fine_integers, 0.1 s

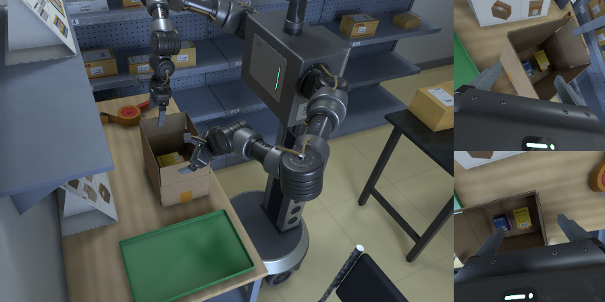R 506 -146 262, 17 -1 -99, -5 -100 0, 110. L 478 112 258, 31 -60 -74, -66 -69 29, 110. Base. Camera 807 938 1123, -36 -63 -68, -89 45 6
50647,-14561,26158,31284,-804,2639,10957,47791,11241,25818,23969,-8178,7102,10953,0,0,0

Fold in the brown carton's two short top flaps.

50645,-14517,26158,31275,-801,2633,10957,47021,12567,25528,21186,-9899,8209,10953,-7,-2,-2
